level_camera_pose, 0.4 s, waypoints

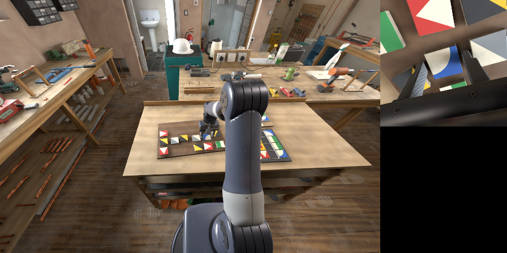R 108 644 528, -1 100 1, -99 -1 -11, 58. Base. Camera 674, 0 72 69, 100 0 0
R527661382499600501401499489058 B500500500

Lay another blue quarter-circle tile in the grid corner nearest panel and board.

R527661382499600501401500489041
